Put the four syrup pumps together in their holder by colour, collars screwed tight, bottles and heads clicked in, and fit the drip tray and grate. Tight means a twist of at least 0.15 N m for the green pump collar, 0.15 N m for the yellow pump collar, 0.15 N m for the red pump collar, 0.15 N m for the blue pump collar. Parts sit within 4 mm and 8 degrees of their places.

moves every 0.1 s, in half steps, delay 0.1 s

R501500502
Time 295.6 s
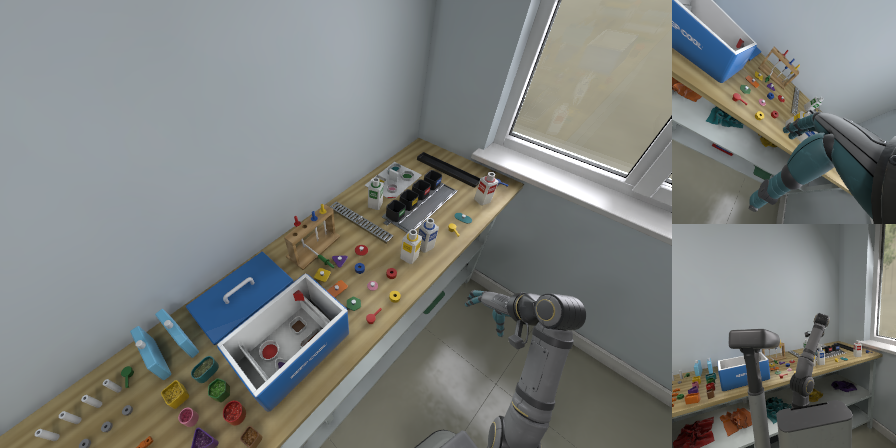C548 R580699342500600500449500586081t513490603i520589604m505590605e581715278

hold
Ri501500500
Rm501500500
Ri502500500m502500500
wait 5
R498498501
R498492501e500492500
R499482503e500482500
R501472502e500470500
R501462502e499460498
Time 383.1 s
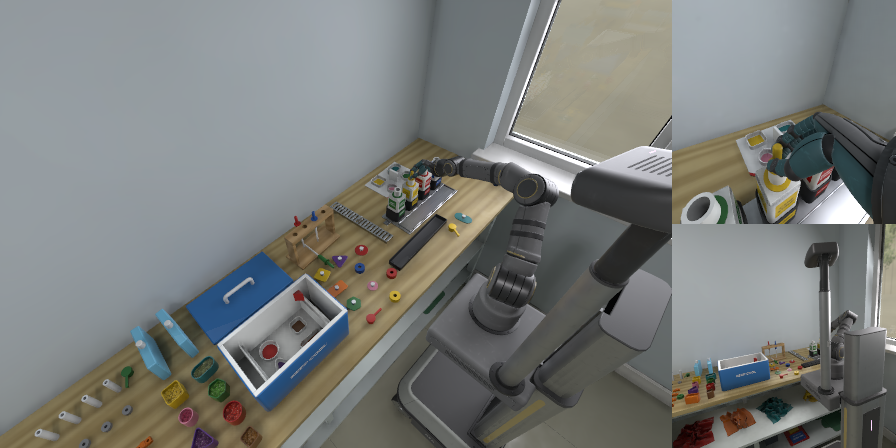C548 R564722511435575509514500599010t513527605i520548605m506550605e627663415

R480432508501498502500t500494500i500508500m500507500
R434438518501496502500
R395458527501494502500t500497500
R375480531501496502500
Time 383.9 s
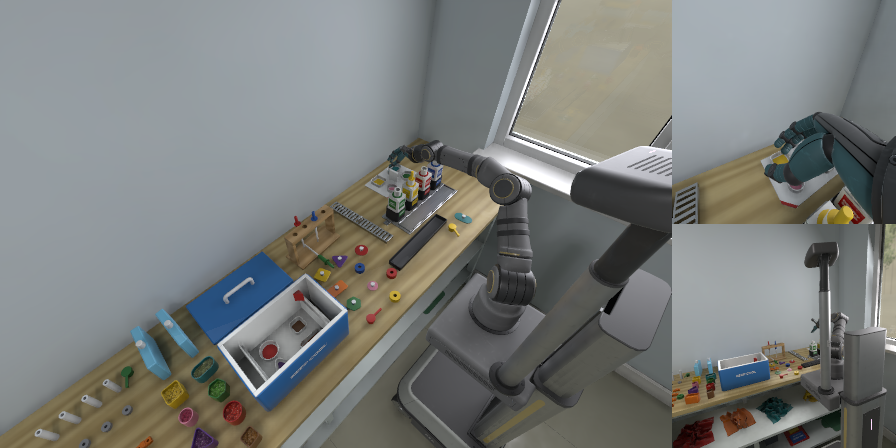C548 R539710518433574507511501599024t513521605i520557605m506558605e611667422

R365506492501496504500
R366508478501496504500e412546507
R373508463501496504500
R378508448501496504500
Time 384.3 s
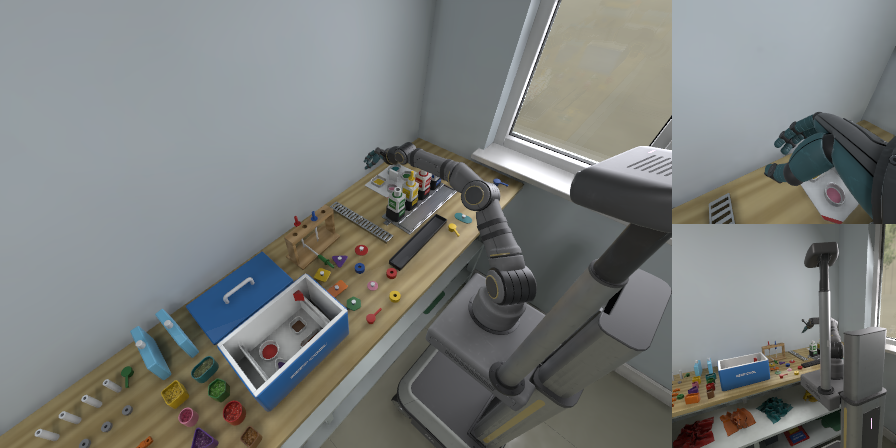C548 R515711517432573505508500600024t513521605i520557605m506558605e594675425

R389506428501496502500
R399506414501496502500
R411506402500496504500
R423506393500496504500
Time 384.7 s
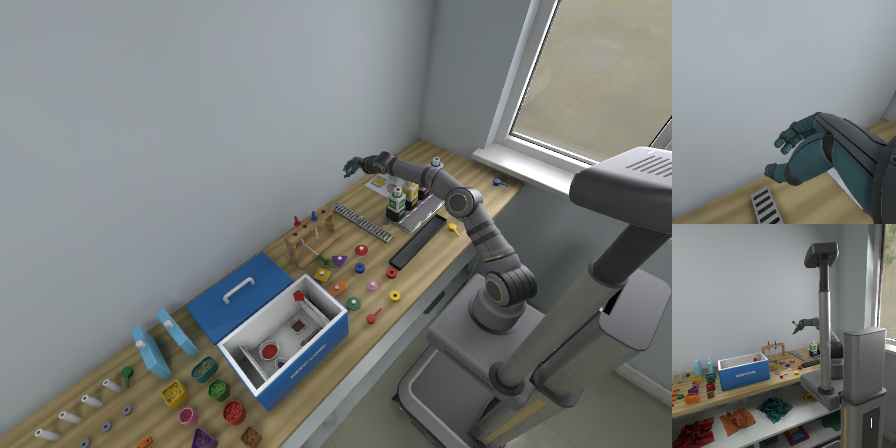C548 R494713506431572504506500600024t513521605i520557605m506558605e582676422

R436506383
R445506378501496502500
R453506377e476446430
R457506382499496503500e477456432
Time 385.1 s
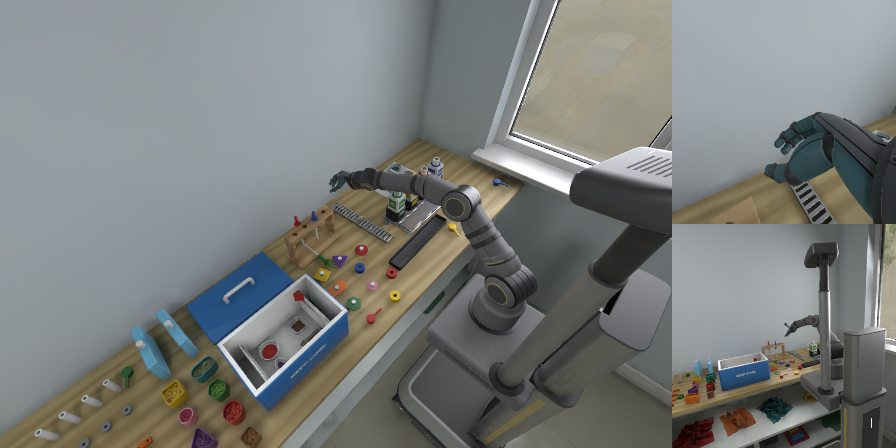C548 R482714486429570503503500600024t513521605i520557605m506558605e576666411

R462508399e476468441
R468510420e478480451
R481508452
hold
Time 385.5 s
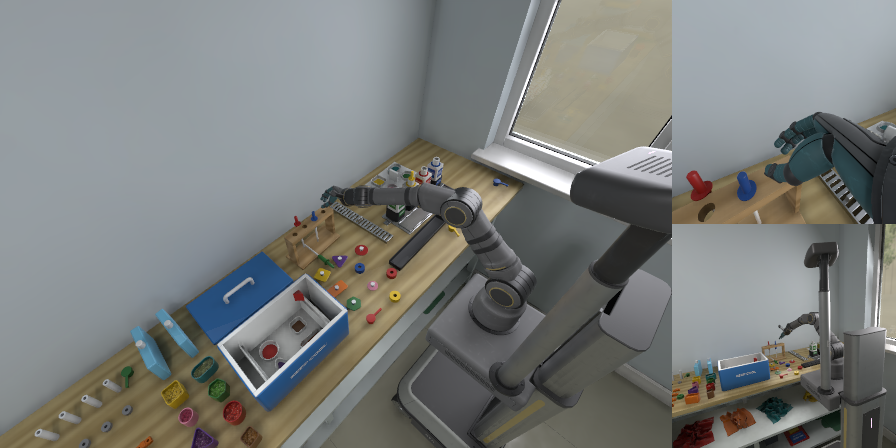C548 R474715467428569501502500600024t513521605i520557605m506558605e572660400

hold
R501500502
hold
R498502501
R484518491500498500500
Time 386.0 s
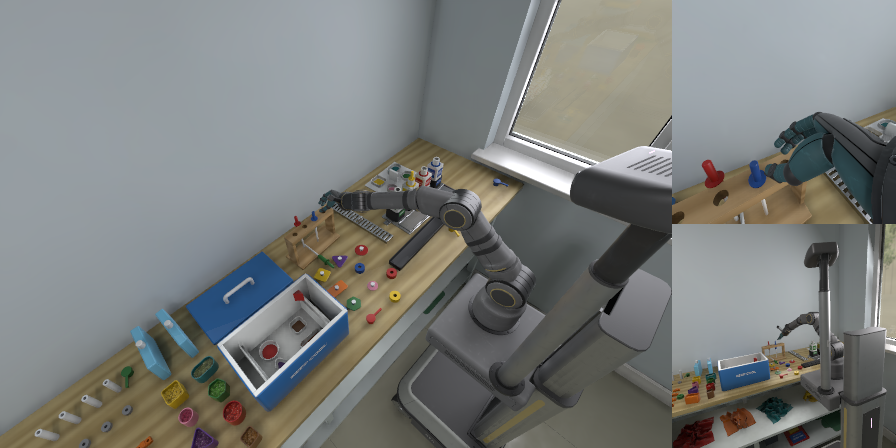C548 R473716464428570501502500600024t513521605i520557605m506558605e571660398

R469536482
R458546482
R460542490
R473526498501500502500
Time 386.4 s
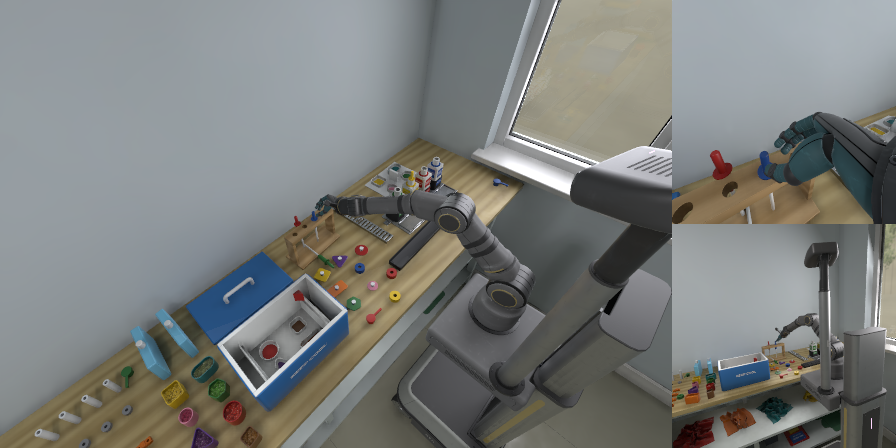C548 R469721462428570500501500600024t513521605i520557605m506558605e567663398

hold
R498502501
hold
hold
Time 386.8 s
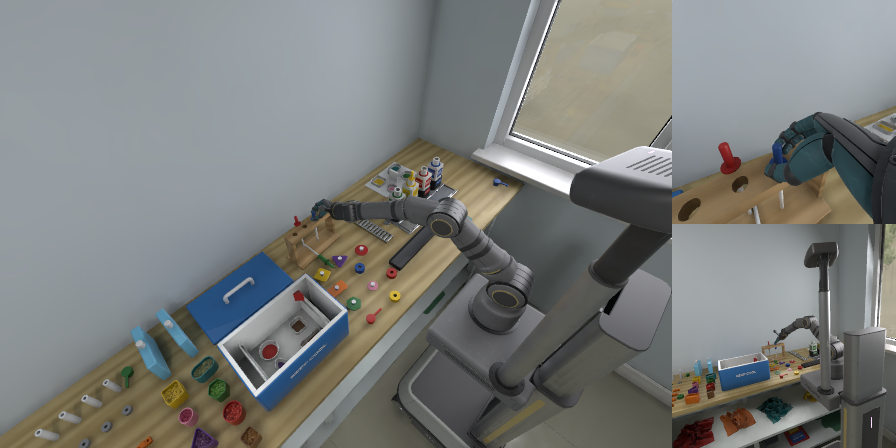C548 R465724462428569501501500600024t513521605i520557605m506558605e564666398

hold
hold
R503498501
hold
hold
R503498501
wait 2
Rt500507500i500495500m500495500
hold
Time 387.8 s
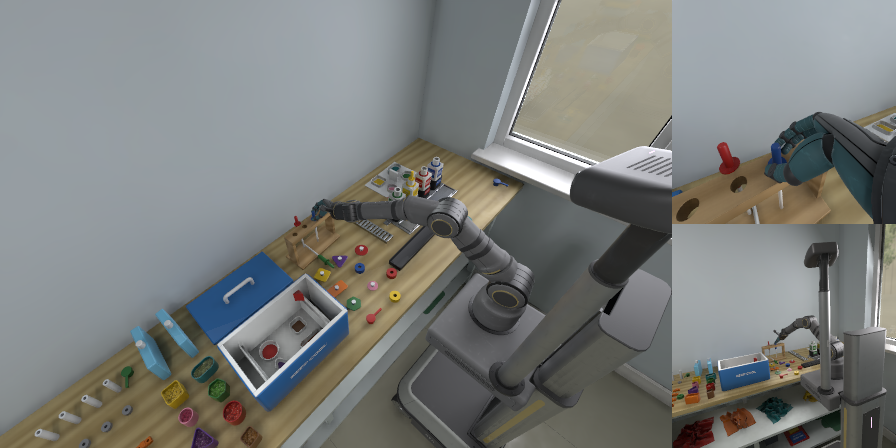C548 R465724462428569501501500600024t513521605i520557605m506557605e564666398

Ri500494500m500495500
Rt500506500i500494500m500494500
Rt500505500i500494500m500495500
Rt500506500i500494500m500494500
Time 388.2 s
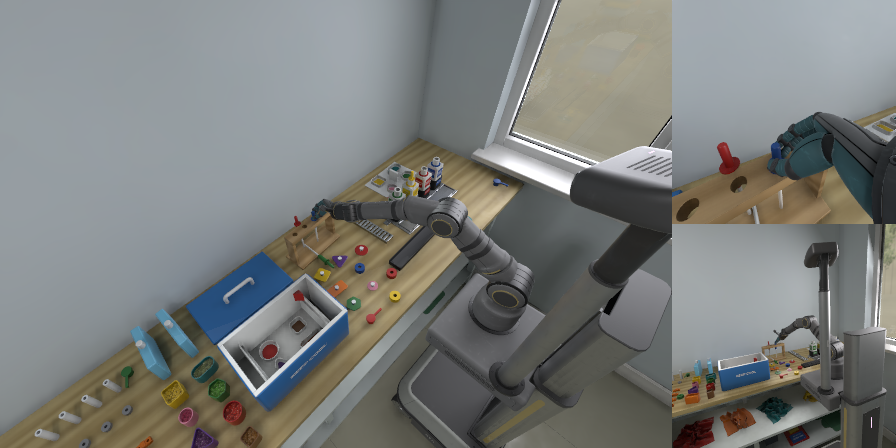C548 R465724462428569501501500600009t513529605i520550606m506551606e564666398

Rt500503499i500498499m499499499
Rt500505498i499498499m499498499
R501482502
R501452502
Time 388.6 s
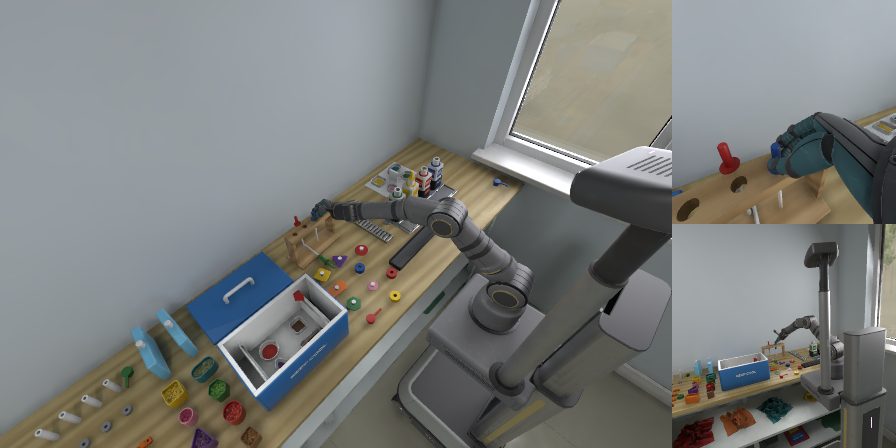C548 R465724462428569501501500600008t513529605i520549606m505549606e564666398

R503414501
R503386501
R502370499
R500364500
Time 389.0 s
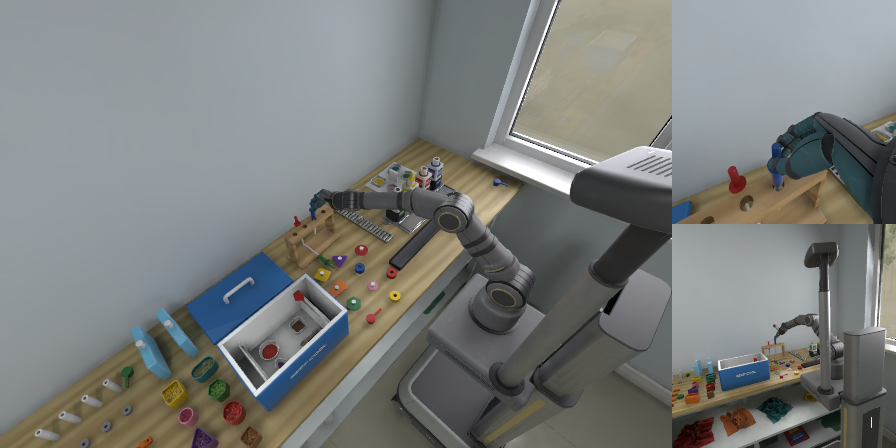C548 R465709462428569501501500600007t513529605i520549606m505549606e568663399

R506366504500502500500
R520376511500504500500
R545402527500510500500
R576436545499516498500
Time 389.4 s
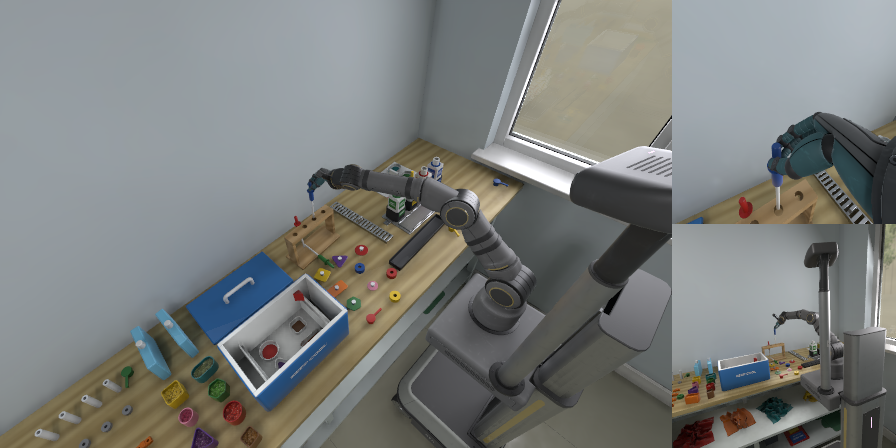C548 R467687463428569502503500600007t513529605i520549606m505549606e571660400

R600468561499520498500e555466502
R614486569499520498500
R617496572499520498500
R616500570499520498500
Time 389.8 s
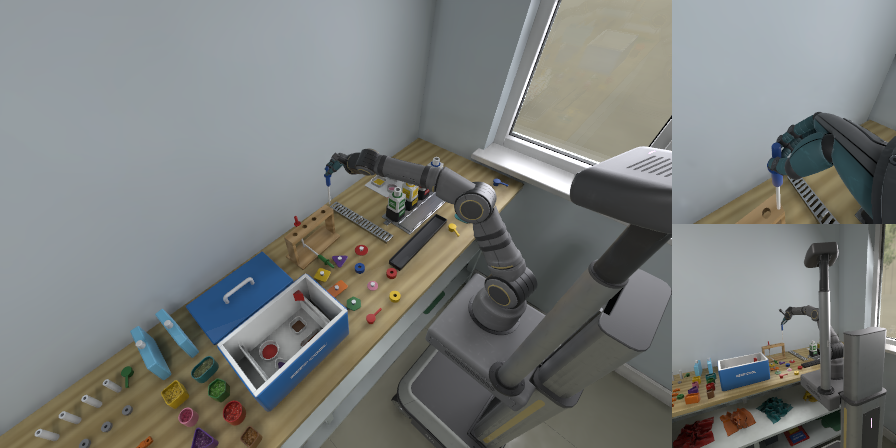C548 R484681473429570510514500599007t513529605i520549606m505549606e580655399

R614502570499520498500
R616504570499520498500
R617504572499520498500
R617504572499520498500
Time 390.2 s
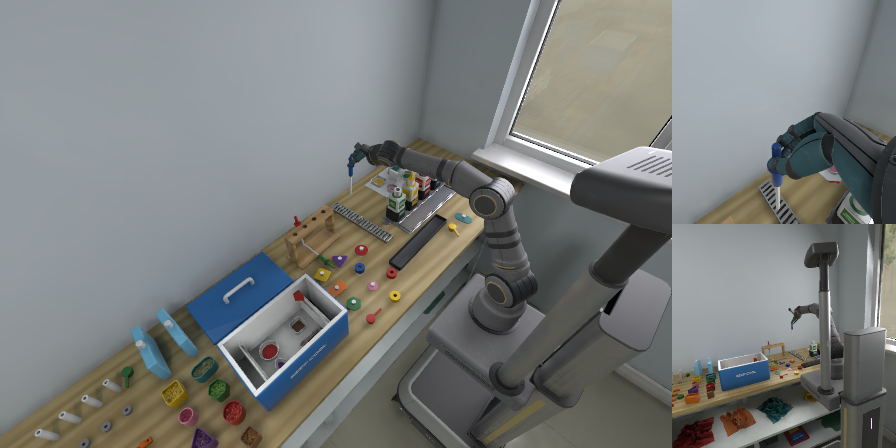C548 R505681486432571518526500597007t513529605i520549606m505549606e589650398

R614504570499520498500
R614502570499520498500
R614502570499520498500
R614502570499520496500
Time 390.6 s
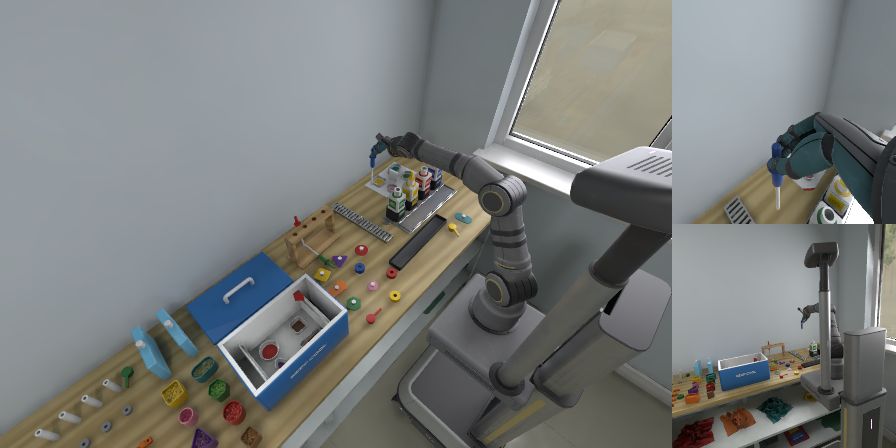C548 R525682498435571526537500593007t513529605i520549606m505549606e594648398

R615504572499520496500
R614504570499520498500e528510526
R614504570499520498500
R614502570501520497500
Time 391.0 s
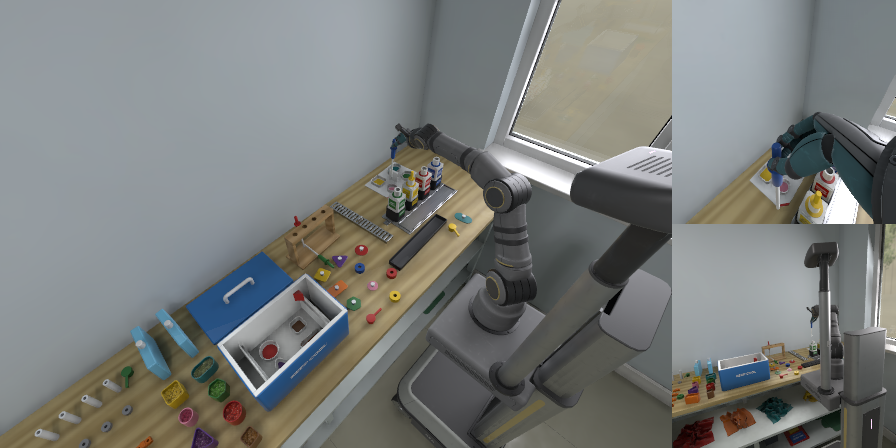C548 R546682511439572533548500588007t513529605i520549606m505549606e599649401

R614504570499520498500
R614504570499520498500
R614504570499520498500
R614504570500520500500i499497499
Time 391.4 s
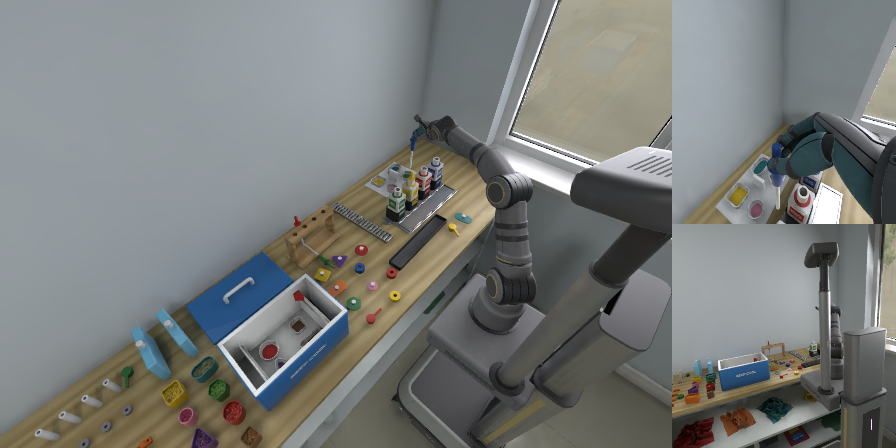C548 R567683524445573540558500581007t513529605i520549606m505549606e603653407

R614504569500520500500
R612504569499520498500
R601506563499518498500
R585508552499514498500
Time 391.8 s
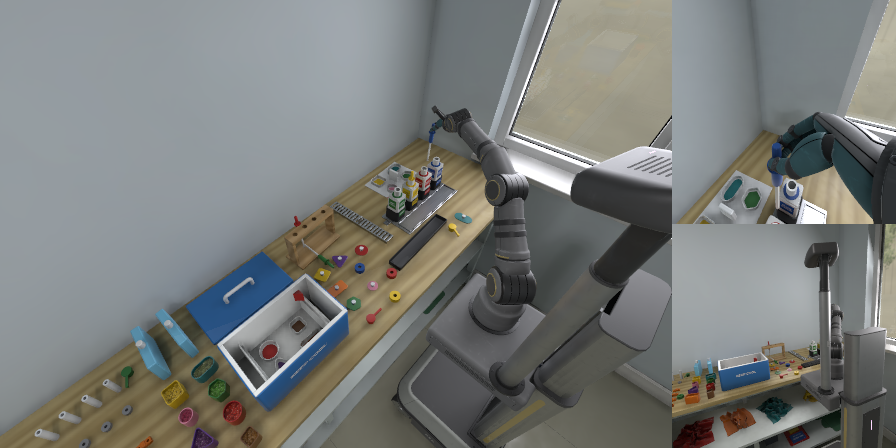C548 R587684536450574545568500574007t513529605i520549606m505549606e606660416

R560508536502510499500
hold
hold
hold
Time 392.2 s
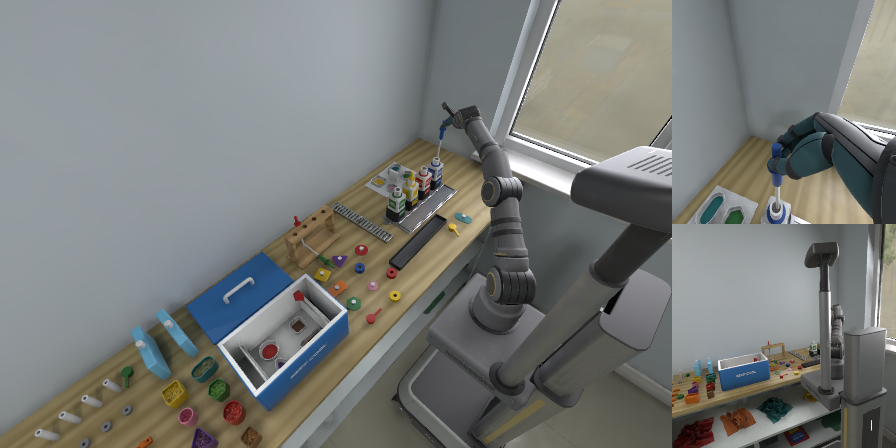C548 R597685542453574548572500570007t513529605i520549606m505549606e608669423

R500498500
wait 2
R496500501502500499500
R496502500504500500500
R496506500
R497512499
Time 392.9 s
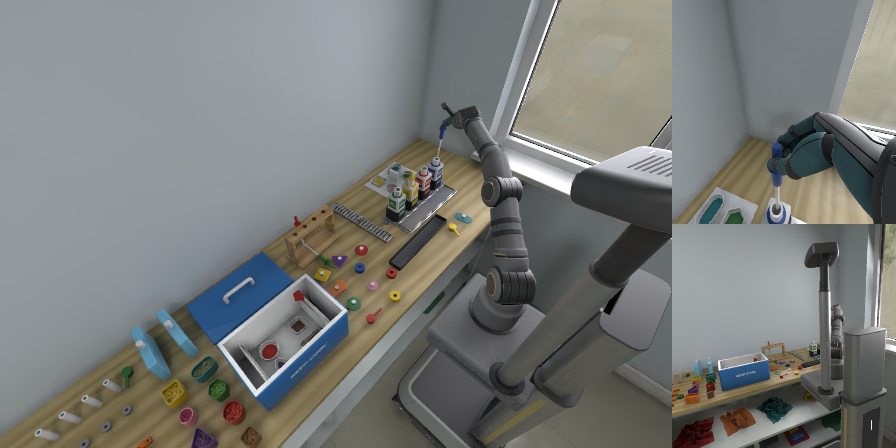C548 R597685542453573549572499570007t513529605i520549606m505549606e608668423

R498520501502500499500
R500528500
R500544500
R500562500
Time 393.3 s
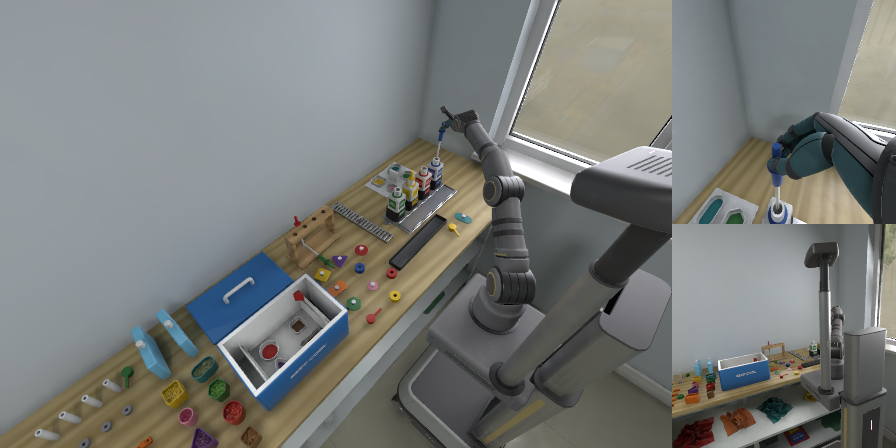C548 R596688542453573550572498570007t513529605i520549606m505549606e608666421

R500578500e506498500
R498584501
R500578500
R499564498
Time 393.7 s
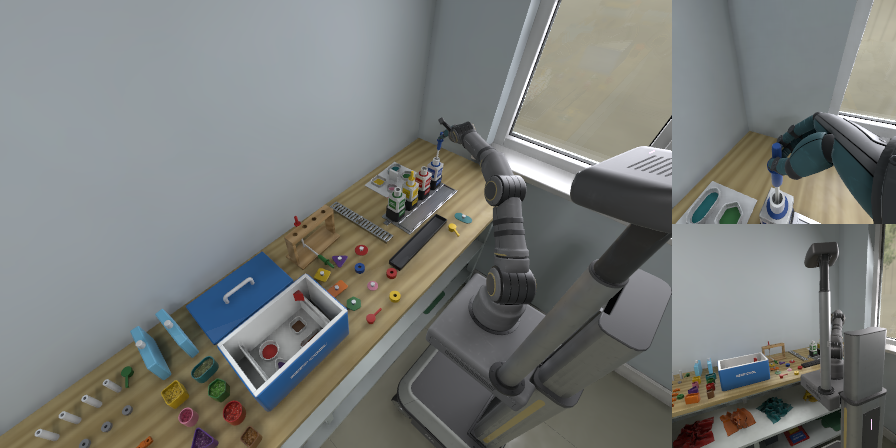C548 R596701542453573551572498570007t513529605i520549606m505549606e609666421

R499552498
R499544498
R500546500
R498550501
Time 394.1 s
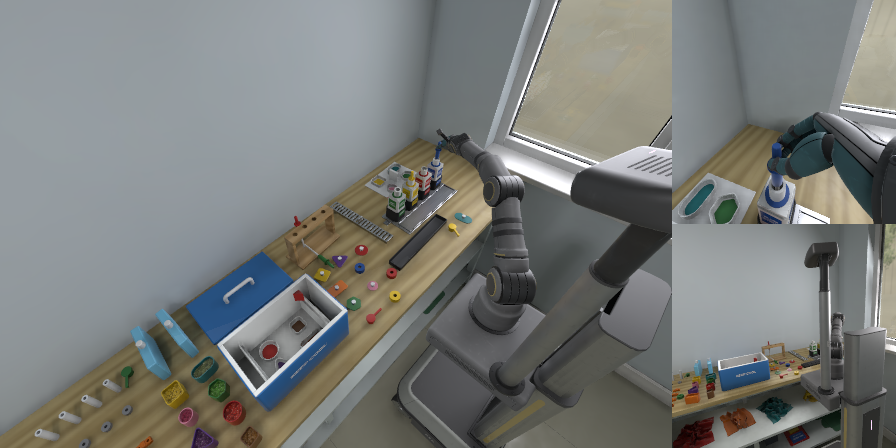C548 R596711542453573551572498570007t513529605i520549606m505549606e608667422

R500552500
R498550501
R500534500
hold
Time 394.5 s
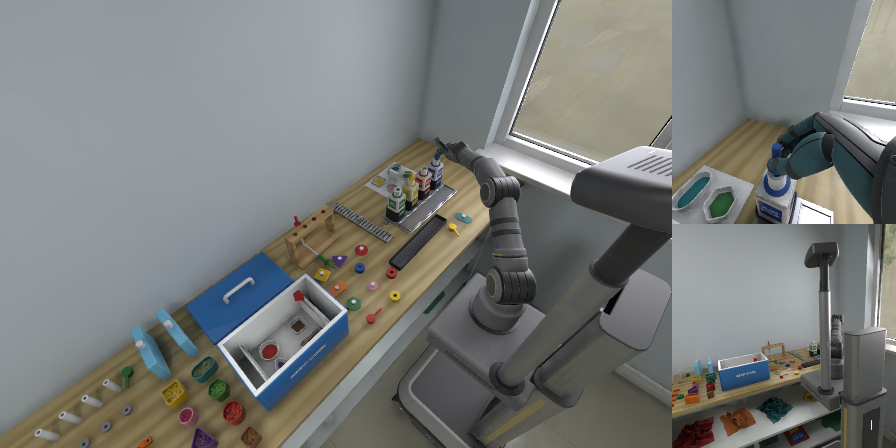C548 R596720542453573550572498570007t513529605i520549606m505549606e607669423

hold
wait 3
R497502499
hold
hold
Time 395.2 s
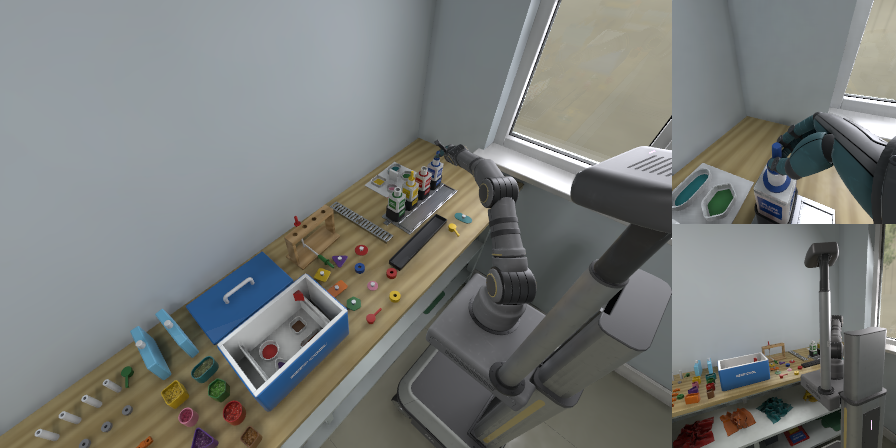C548 R596722542453573551572498570007t513529605i520549606m505549606e606670424

hold
hold
R498502501t500502499i500498499m500499499
R498504501t499500500i500499500m500500501
R498502501t500499500i500501500m500501500
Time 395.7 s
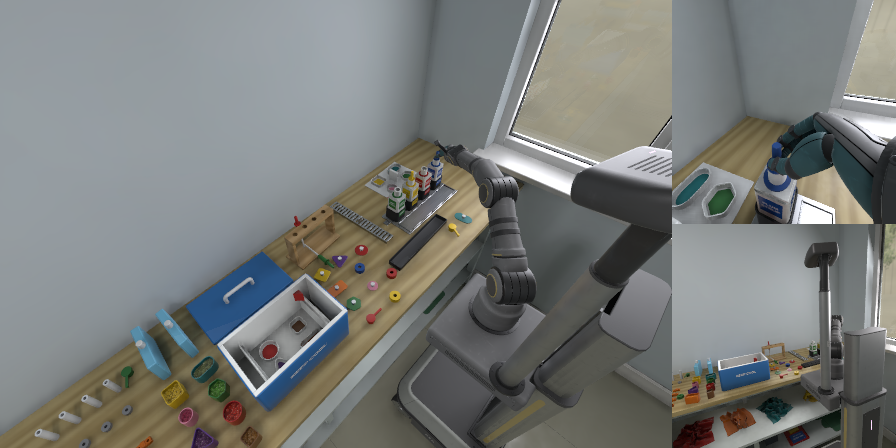C548 R596722542453573551572498570007t513529605i520549606m505549605e606669424

R502496499t500498500i500502500m500502500
R509470490500498500500t500498500i500503500m500503500
R511444480501496502500t500497500i500503500m500504500
R480428476501494502500t500493500i500507500m500507500
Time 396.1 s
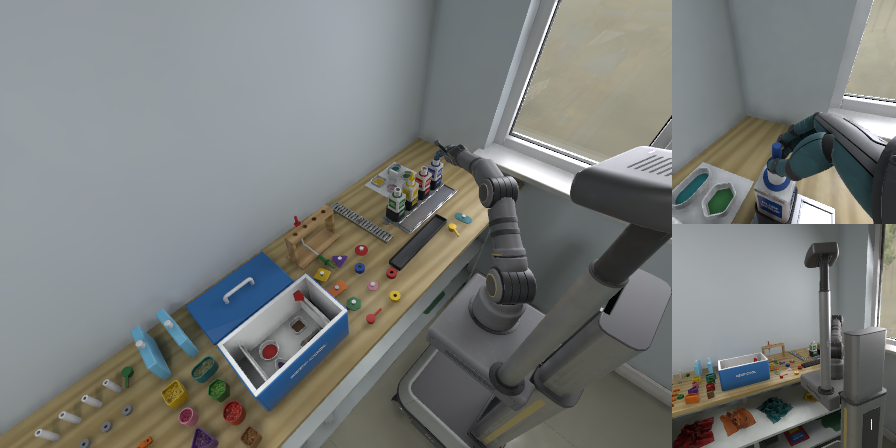C548 R597722542453573550572498570011t513527605i520551606m505551606e607669423

R438432480501492504500t500494500
R396456488503496503500
R376482496
R364498499501502504500
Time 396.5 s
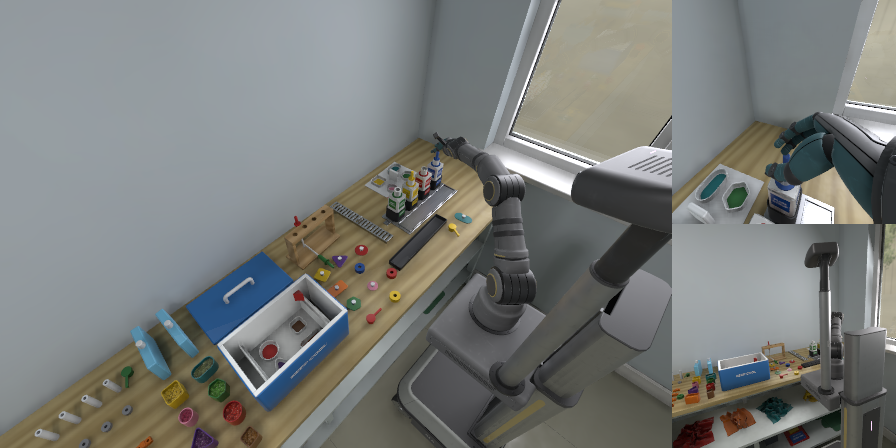C548 R589710538450571549569498572024t512521605i520557606m505557606e605663419

R362504495501504504500e426524504
R363504491503506503500e427526501
R364506483503504503500e428530499
R364506479503504503500e429532494
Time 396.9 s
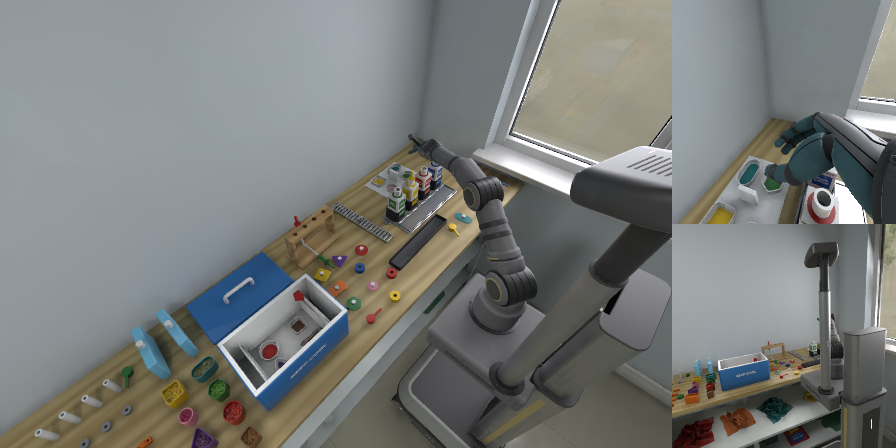C548 R565711537450570551571499571025t512521605i520558606m505558606e592667419

R364506473503502503500
R366504467503502503500
R370506460503500503500
R374506454503498503500
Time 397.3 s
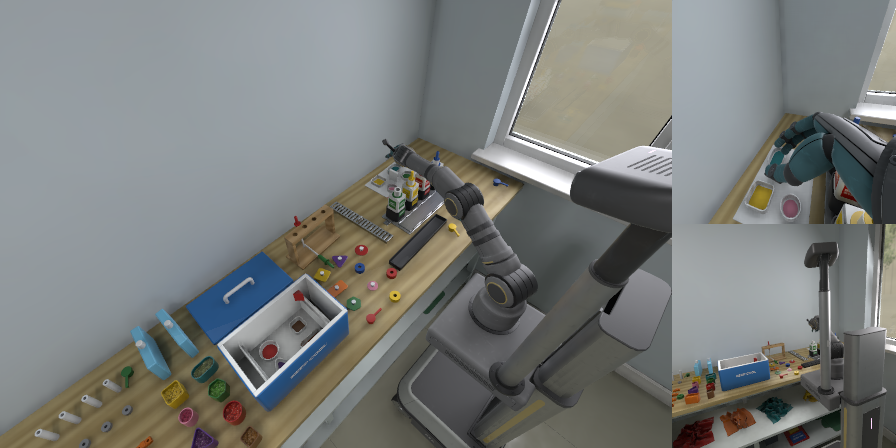C548 R540712533450568553572499570025t512521605i520558606m505558606e579673418

R375506447502496506500
R379506441502494506500
R383506435501492504500
R387506427503490503500
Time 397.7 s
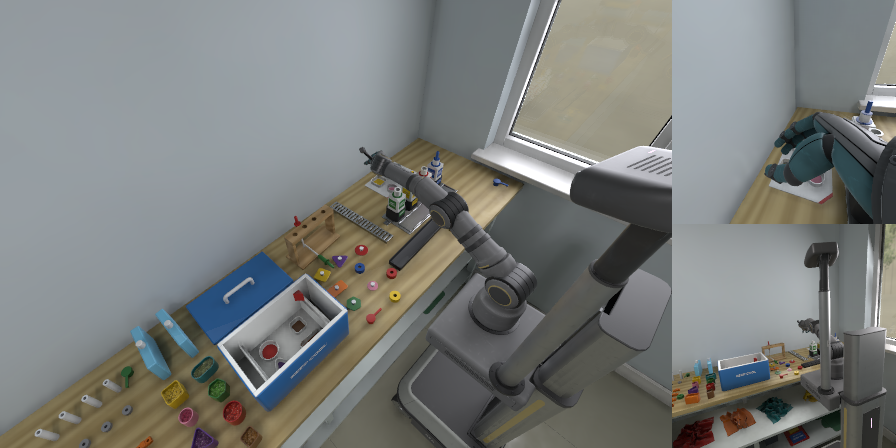C548 R518713524447566553571499571025t512521605i520558606m505558606e570678415

R391506421503488503500
R395506415503486503500
R400506413501482504500
R405506409501476504500
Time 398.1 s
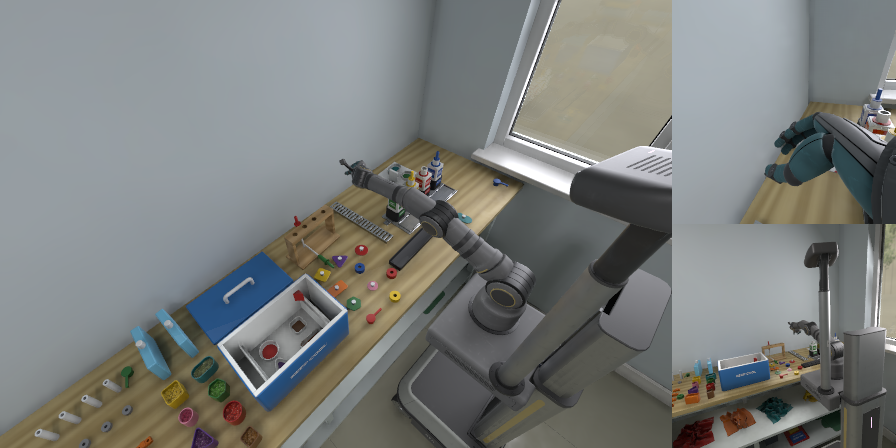C548 R498714511443564551566499575025t512521605i520558606m505558606e562680409

R412504404501468504500
R417504400501460504500e497456456
R422504396501454504500e505454459
R424506392500446504500
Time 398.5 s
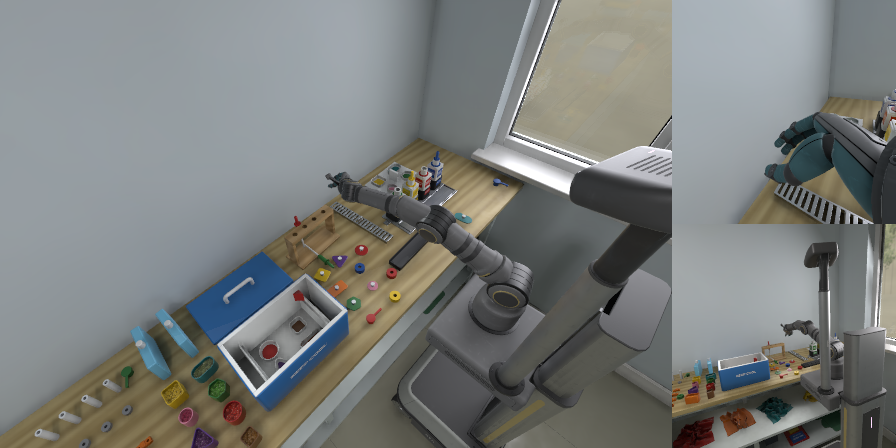C548 R481715494433562541552499586025t512521605i520558606m505558606e559675400

R428506391500442504500
R433506391500442504500
R438506393500448504500
R445508410500460504500
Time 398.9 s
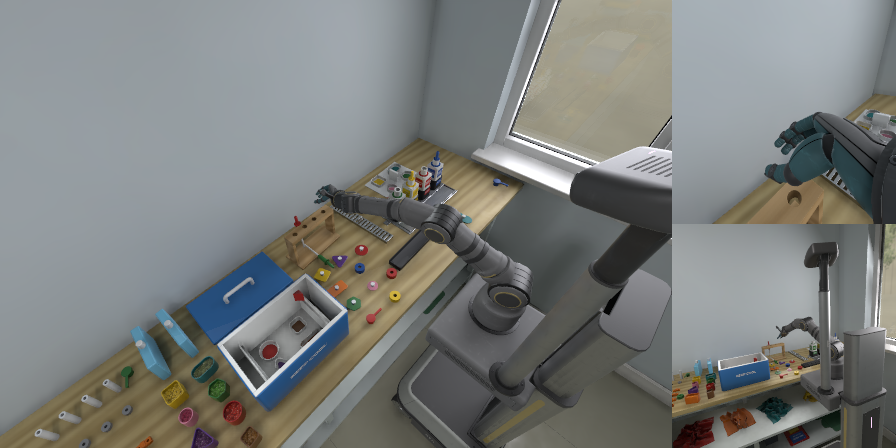C548 R467716474422560517521500598025t512521605i520558606m505558606e560668394

R455510432499474503500
R474508461
hold
R499500496
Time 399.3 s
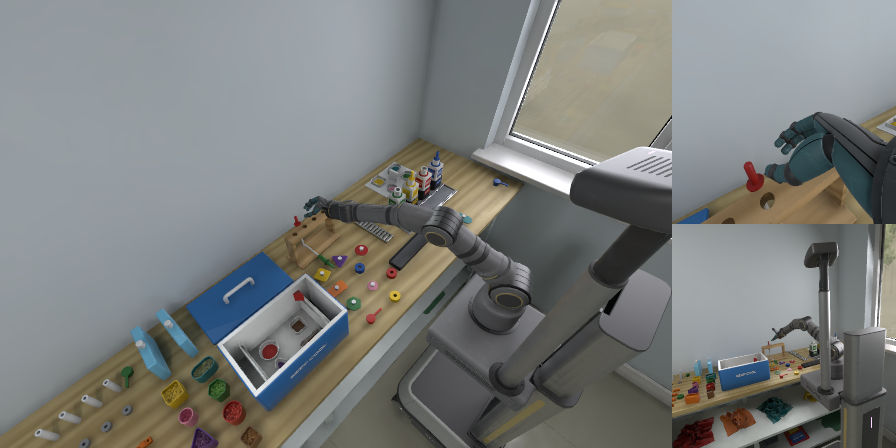C548 R459718460419559501502500600025t512521605i520558606m505558606e559667391

hold
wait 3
R503498503
R503496503
hold
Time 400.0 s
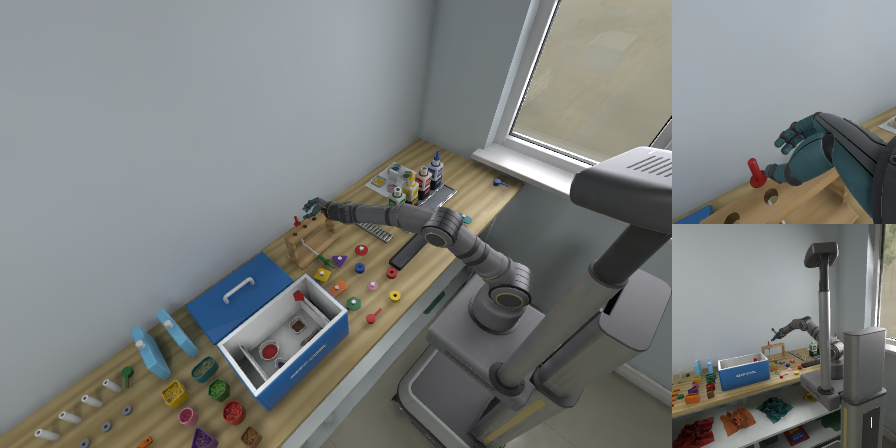C548 R458718459419559501501500600025t512521605i520558606m505558606e559667391

hold
hold
R481514490
R463530483500498500500
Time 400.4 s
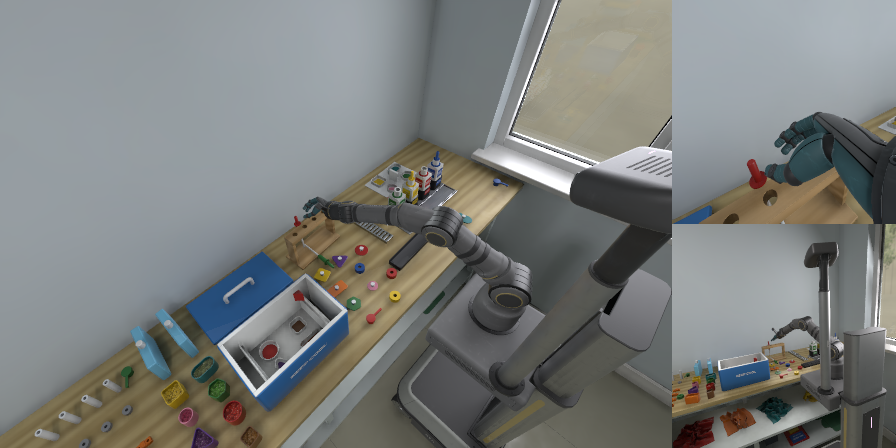C548 R458718459419559501502500600025t512521605i520558606m505558606e559667391

R449540481
R453536491
R470524499
hold
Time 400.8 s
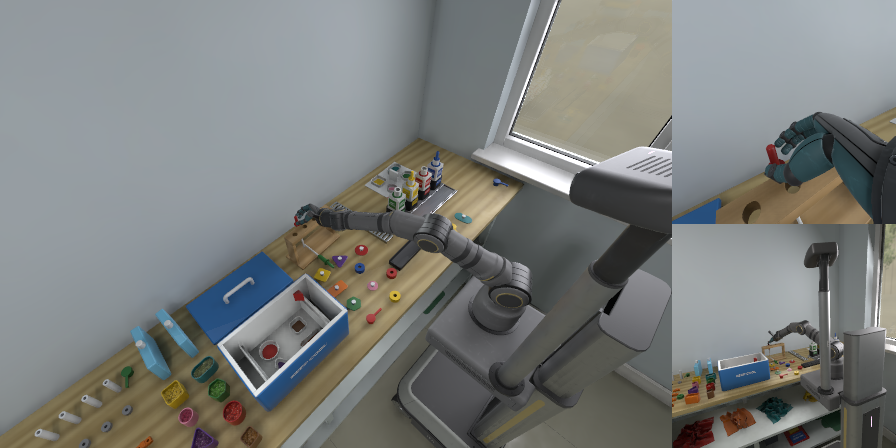C548 R450724457419559501501500600025t512521605i520558606m505558606e555674392

hold
hold
Rt500504500i500496500m500496500
Rt500507500i500494500m500494500
Ri500494500
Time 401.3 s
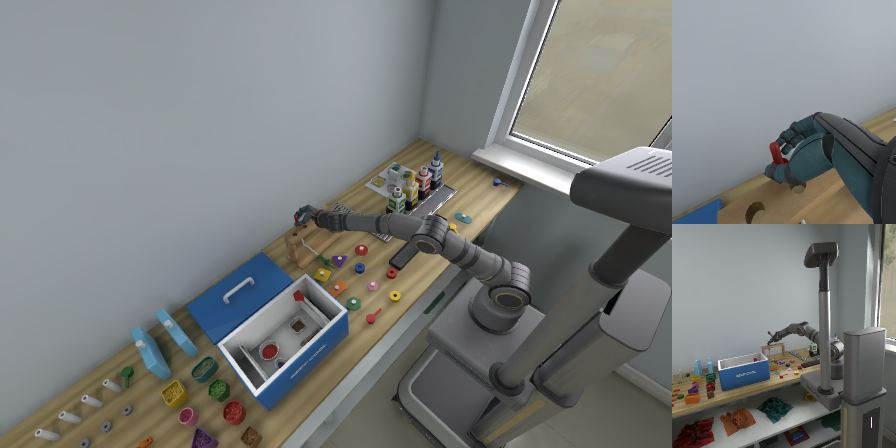C548 R449725457419559500501500600024t513521605i520557606m505557606e554677393

Rt500506500i500493500m500494500
Rt500506500i500493500m500494500
Rt500505500i500493500m500494500
Rt500502499i500497499m500498499
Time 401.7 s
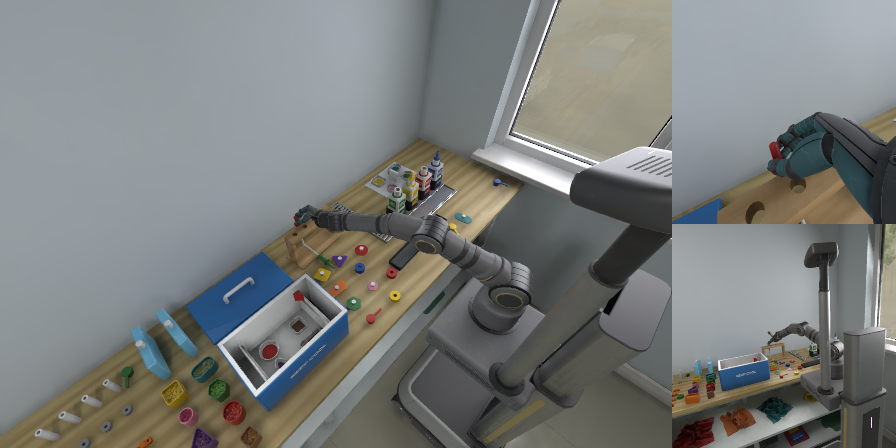C548 R449725457419559500501500600009t513528605i520550606m505550606e554677393

Rt500505498i499497498m500498498
R502494499
R502466499
R503434501t501505499
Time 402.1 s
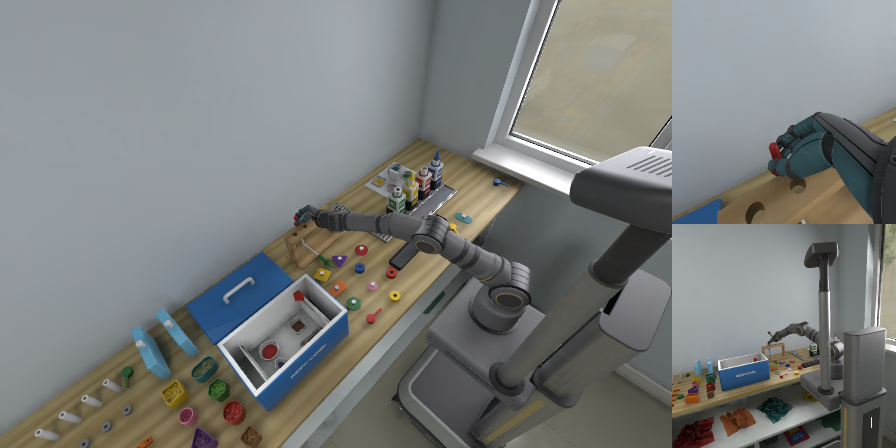C548 R449725457419559500501500600008t512528605i520548605m505549605e554677393

R503398503
R503378501
R501366502
R503362501
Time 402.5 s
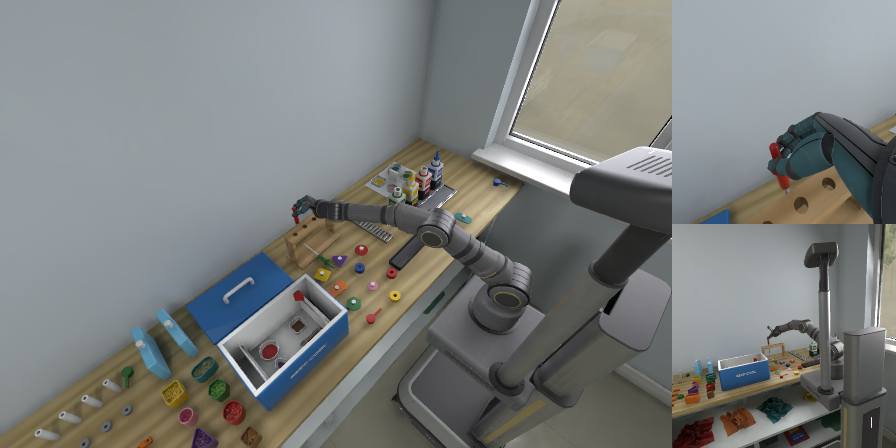C548 R449710457419559501501500600008t513528605i520548605m505549605e558672395

R511370511500502500500
R522382523
R548416550501506502500
R571450575501508502500
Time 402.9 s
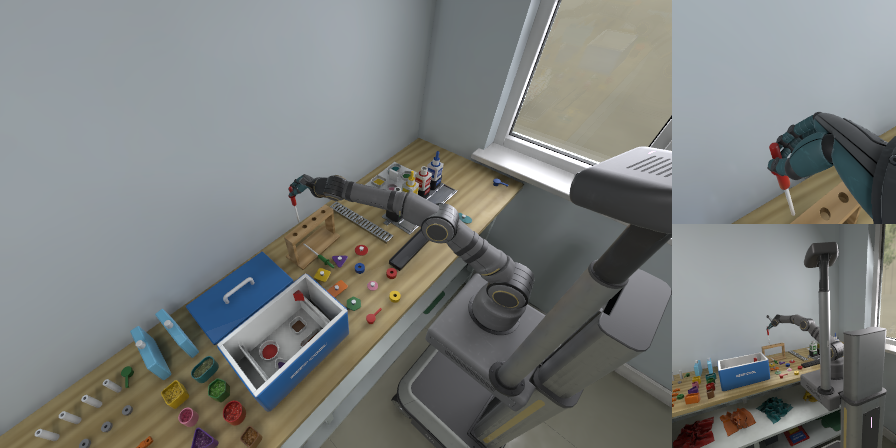C548 R451687458419559501502500600008t513528605i520548605m505549605e560670397

R587480594503510501500
R592494601502510499500e555472536
R596500599502508499500e555478536
R597502597502508499500e555480534
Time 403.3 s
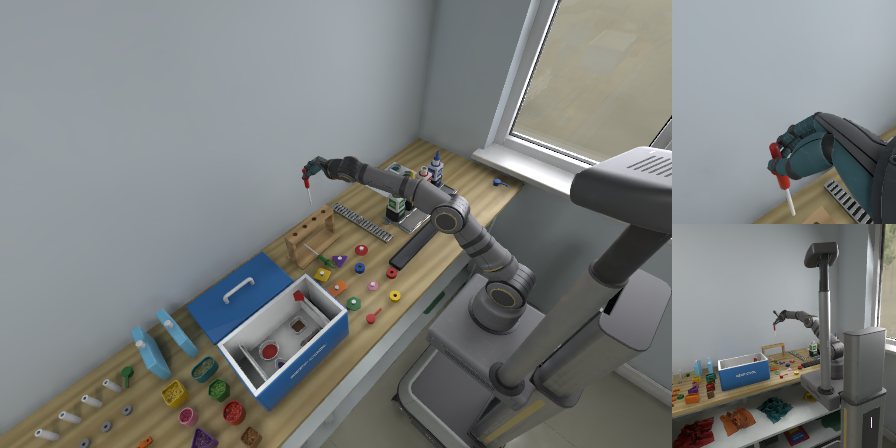C548 R464681473419559506507499600008t513528605i520548605m505549605e568665402

R601502591502508499500e554482528
R604502588502510499500
R607504584500510500500
R610502581500510500500
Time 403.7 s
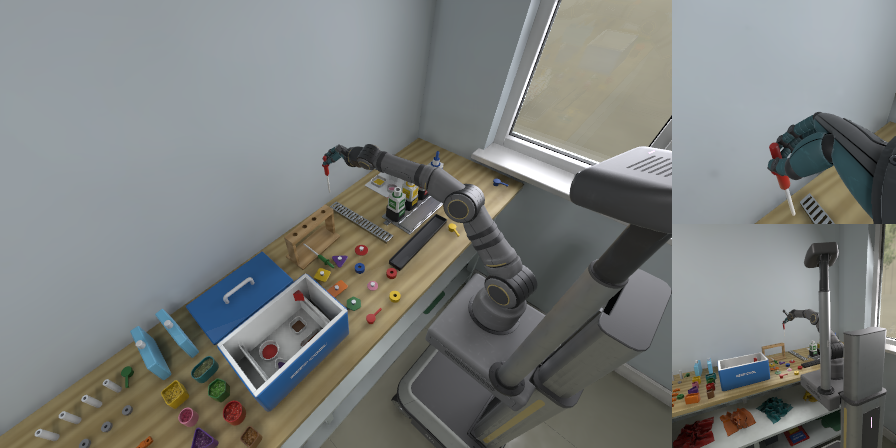C548 R482681489420559511512498599008t513528605i520548605m505549605e577662407

R612504576502510499500
R614504570502510499500
R619504564502508499500
R622502561502508499500
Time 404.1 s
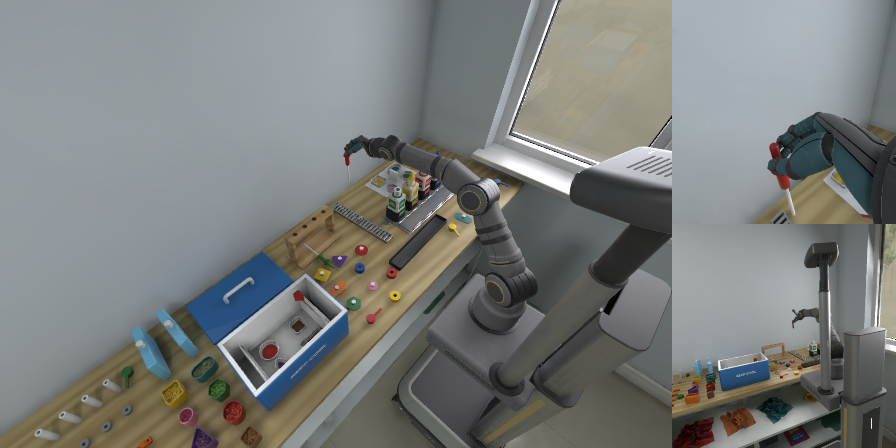C548 R501682503421559516518497598008t513528605i520548605m505549605e587659410

R624502558502508499500
R625502553502510499500
R627502548500510500500
R627502542500508500500
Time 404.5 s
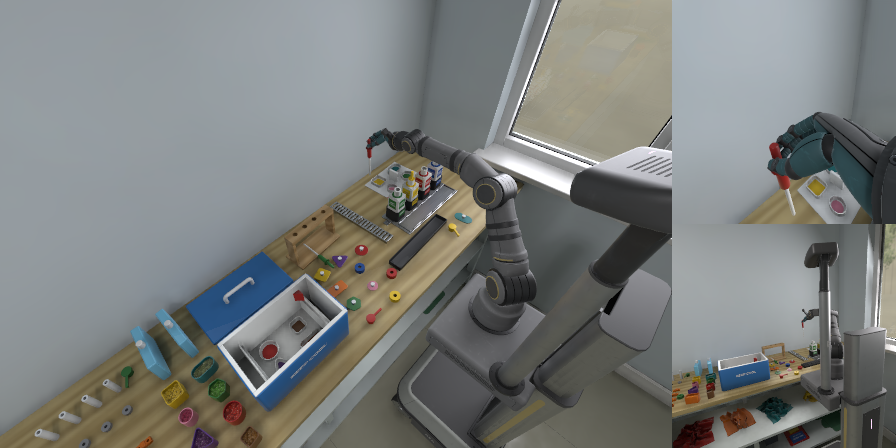C548 R523683514422559521523496597008t513528605i520548605m505549605e598657412

R629504537502508499500e575500504
R630504534502508499500e576502502
R632504529502508499500
R632502527502508499500
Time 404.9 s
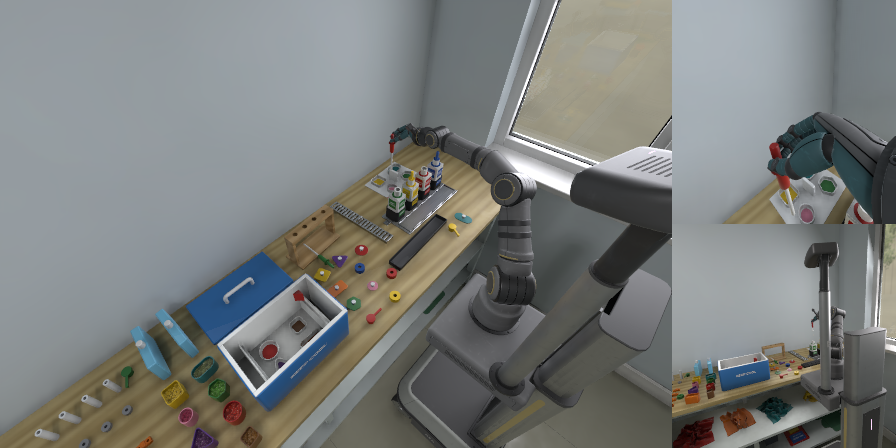C548 R546684521423559526528495596008t513528605i520548605m505549605e611657413

R631504525502508499500
R626504525500508500500
R610506521500506500500
R586508515500506500500
